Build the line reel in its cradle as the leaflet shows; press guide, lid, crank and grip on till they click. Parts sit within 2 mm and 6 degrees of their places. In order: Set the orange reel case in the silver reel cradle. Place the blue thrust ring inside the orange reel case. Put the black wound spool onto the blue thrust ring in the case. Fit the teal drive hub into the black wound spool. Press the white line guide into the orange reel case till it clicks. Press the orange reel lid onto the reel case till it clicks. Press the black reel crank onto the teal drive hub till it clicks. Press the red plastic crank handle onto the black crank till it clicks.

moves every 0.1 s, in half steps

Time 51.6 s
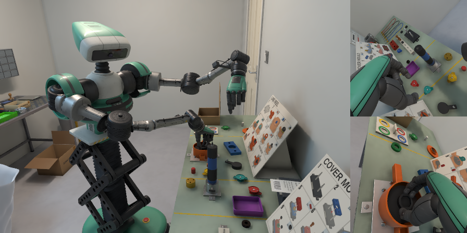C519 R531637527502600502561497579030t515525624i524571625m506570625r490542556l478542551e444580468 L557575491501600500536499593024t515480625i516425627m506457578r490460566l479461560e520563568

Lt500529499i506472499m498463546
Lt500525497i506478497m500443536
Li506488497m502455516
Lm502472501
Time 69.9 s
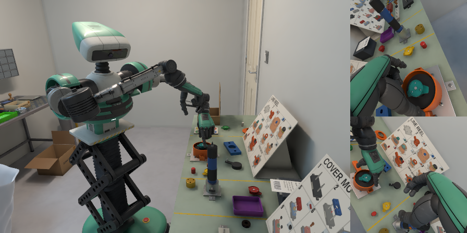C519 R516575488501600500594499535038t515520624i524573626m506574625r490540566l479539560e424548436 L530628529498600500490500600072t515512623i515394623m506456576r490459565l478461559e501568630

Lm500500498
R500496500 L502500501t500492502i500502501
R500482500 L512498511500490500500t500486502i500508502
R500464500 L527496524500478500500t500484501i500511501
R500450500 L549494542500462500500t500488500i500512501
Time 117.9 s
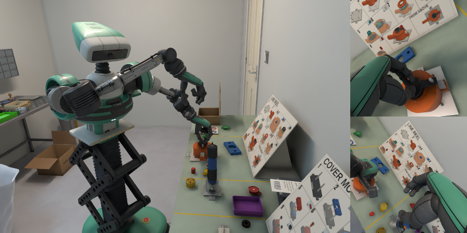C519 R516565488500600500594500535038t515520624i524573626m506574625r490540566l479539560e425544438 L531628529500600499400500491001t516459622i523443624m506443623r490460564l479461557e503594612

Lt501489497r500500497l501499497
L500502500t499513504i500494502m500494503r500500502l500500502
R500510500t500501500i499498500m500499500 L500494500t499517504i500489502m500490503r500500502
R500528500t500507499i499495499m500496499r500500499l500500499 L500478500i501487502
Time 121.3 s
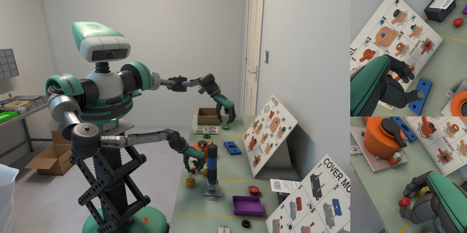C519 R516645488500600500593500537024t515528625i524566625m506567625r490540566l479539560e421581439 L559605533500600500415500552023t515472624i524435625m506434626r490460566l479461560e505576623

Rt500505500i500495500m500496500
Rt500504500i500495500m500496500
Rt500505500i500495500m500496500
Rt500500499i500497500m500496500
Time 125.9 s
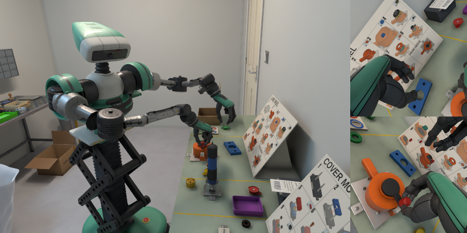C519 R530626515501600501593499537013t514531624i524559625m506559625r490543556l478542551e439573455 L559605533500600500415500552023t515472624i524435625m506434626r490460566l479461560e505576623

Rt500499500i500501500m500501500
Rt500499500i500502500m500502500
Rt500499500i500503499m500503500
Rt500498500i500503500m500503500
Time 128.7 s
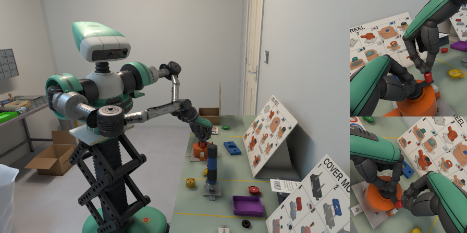C519 R530621516500600501593500537000t515544624i524552625m506553625r490541560l479540554e440570455 L528626530521582447413540528000t515459624i523450625m507450625r490459560l479459554e494557638

L500502500500500500500
hold
hold
hold
L500500500
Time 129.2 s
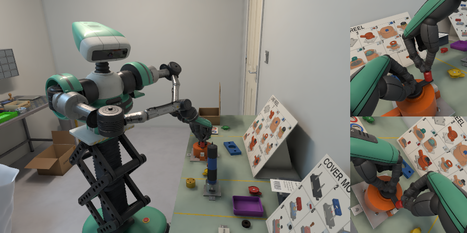C519 R530621516500600501593500537000t515544624i524552625m506553625r490541560l479541555e440570455 L529626530521582446413540528000t515459624i523450625m507450625r490459560l479459555e494557638

L499500502
R498500499 L497502505
L497502508
Rt500503499 L497506508
R498500499 L497506505
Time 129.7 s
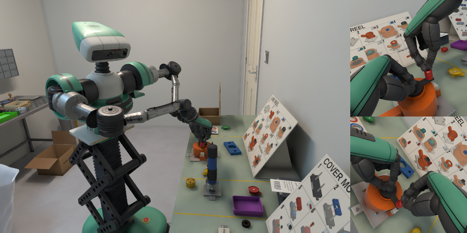C519 R529621516500600501593500537000t515544624i524552625m506553625r490541560l479541555e440570455 L528627532521582446413540528000t515459624i523450625m507450625r490459560l479459555e493556638

hold
Lt500495499i499503499m499503499r499500501
Rt501504499 Lt501488496i498506498m499506497r499499500
Lt502481492i497510496m499510495r500499499l500500499
Lr500499497l500499498
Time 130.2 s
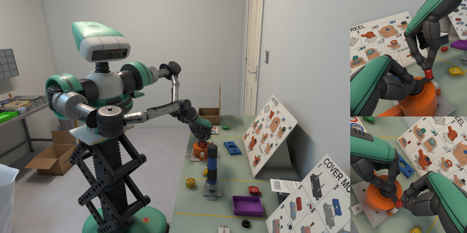C519 R529621515500600501593500537000t515544624i524552625m506553625r490541560l479541555e440571454 L528627532521582446413541528000t515456624i523450626m507450625r490459560l478459555e493556638

R500502500 L500504500t502484493m499509495
R500508500 L500510500i498509496r500499498l500500498
R500514500t500503499 L500514500
R500516500t501507498i499496499m500497499r500500501l500499501 L499520502t502483492i498510495r500499499
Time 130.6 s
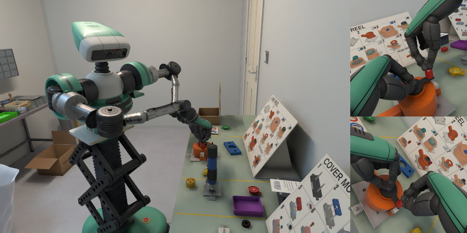C519 R529622515500600501593499537000t514543624i524552625m506552624r490541560l479541555e440571455 L528628532522581446413542528000t516456623i523450625m508449625r490457557l478459552e494557638

R502520501 L499524502t502482492l500499499
R502526501499500502500 L502526501t501486494i498509496m498509496r500499498l500499498
R502528501 L502528501t500496498i499504499m497505499r500499498
R503530502 L503530502t500501500i499501500m497503500
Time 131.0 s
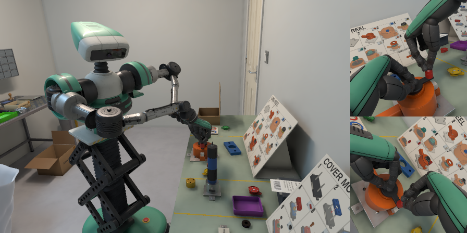C519 R529623515501600501593499537000t514543625i524551625m506551624r490541561l478540555e440572455 L527628531523581446414543528000t516455623i525449626m507447625r490456555l478458550e494557638

R503532502 Lm498503500r500501502l501501502
R503534502 L507532505r500502503l501501503
R503534502 Lt501493497i498505498m499508498r500502504l501501503
Lt502485494i497509496m499512496r500500501
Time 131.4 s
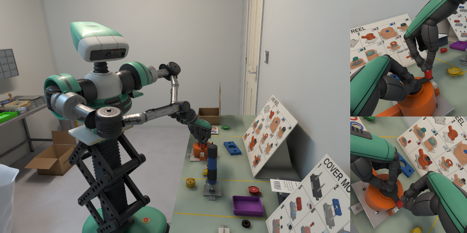C519 R529623515501600501593499537000t513543625i524551625m506551624r490541561l478540555e440572455 L527628531523581446414543528000t515455623i524449626m507446625r490458559l478459553e494557638

L508532503t502483492i497510495m498513495r500499499l500500499
Li497510496m498513495l500499498
Lt503485493r499499498
Lt503486494
R503522502 Lm501513496
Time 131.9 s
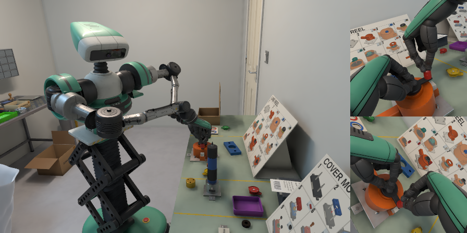C519 R529623515501600501593499537000t513543625i524551625m506551624r490541561l478540555e440572455 L527628531523581445415544528000t514452621i524451625m504447624r490457557l478458551e494558637

R503500500 Lr500500499
R501466498t502503499i500501500m500503501r500500501l501500501 L507522507
R500426493t501487501i501515502m500516502r500500502l501500502 L505502503t502494497i498505498m498508499r500499498l500500499
R494396484t500470501i502527501m501523501l501499503 L503472502t501500499i500501500m498503500r500500499
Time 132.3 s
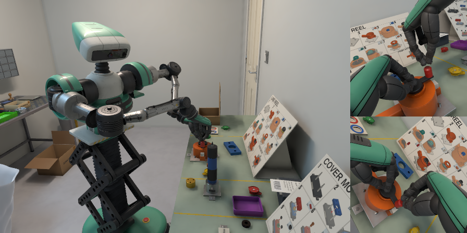C519 R529616515500600500593500537000t515541624i524555626m506557625r490541562l479540557e440569454 L528628532522581446414542528000t515453622i524450625m507448625r490457556l478458551e493557638

R485392477t500468500i500527500m500527500r500500502e492448477 L505454503t501516502i502486502m500487502r500501502l500501501
R484420481i499519498r500500502l500500502e491456479 L503458502t500533502i503471501m500470501r500504506l500501505
R490460490e495476489 Lt500535501i501472500m500475500r500502509l501502508
R497492498r500499501l500500501e498498499 Li498478498m500481499r500501507
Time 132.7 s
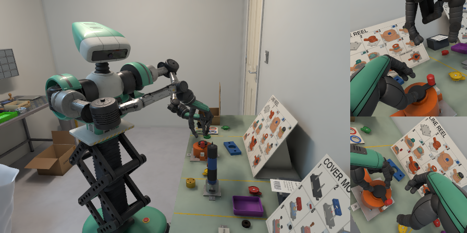C519 R526600512500600501593500537056t515511625i524582626m507583625r490541565l479539559e438561450 L528621533521582447413541528032t515476624i527431628m506428627r490460560l478460554e490553640

Rr500499501e500502503 L503500500i498489498l501501504
Lt500503501r500500502
L502498501t500500501i499499499
L510486507
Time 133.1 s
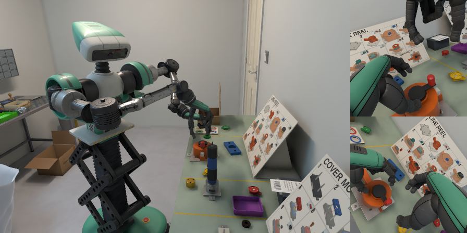C519 R526600512500600501593500537060t515509624i524584625m506584625r490540566l479539560e438561450 L528621533521582446413540528062t515492624i524415626m506415626r490460566l479461559e491552640

L522472513
L535452523500502500500
L543436533
L552430541500500500500
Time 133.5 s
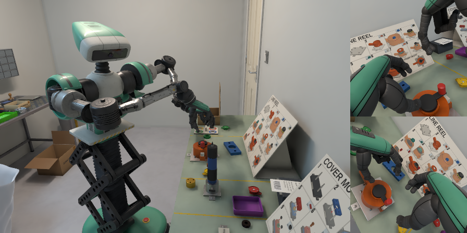C519 R526600512500600501593500537060t515509624i524584625m506584625r490540566l479539560e438561450 L535613537520582446413540529061t515491624i524416625m506415626r490460566l479461559e484546643

L558436546
L564446548
L562458547
L548470536
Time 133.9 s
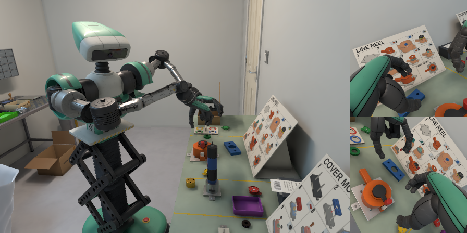C519 R526600512500600501593500537060t515509624i524584625m506584625r490540566l479539560e438561450 L547601546520582447413540529061t515491624i524416625m506415626r490460566l479461559e476537646

L531480525
L516490512
hold
hold
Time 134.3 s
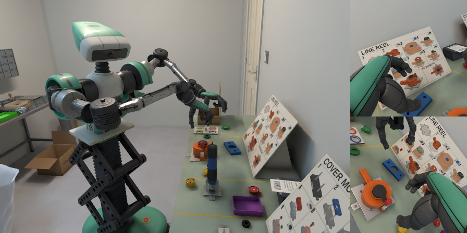C519 R526600512500600501593500537060t515509624i524584625m506584625r490540566l479539560e438561450 L551599549520582446413540529061t515491624i524416625m506415626r490460566l479461559e475536646

hold
hold
hold
hold
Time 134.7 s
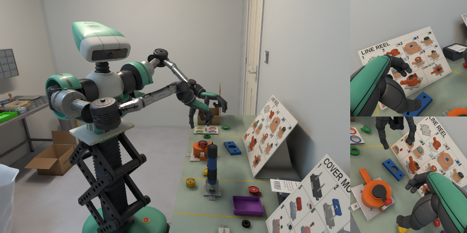C519 R526600512500600501593500537060t515509624i524584625m506584625r490540566l479539560e438561450 L551599549520582446413540529061t515491624i524416625m506415626r490460566l479461559e475536646

hold
hold
hold
hold
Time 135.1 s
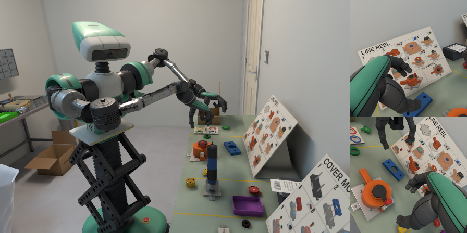C519 R526600512500600501593500537060t515509624i524584625m506584625r490540566l479539560e438561450 L551599549520582446413540529061t515491624i524416625m506415626r490460566l479461559e475536646

done
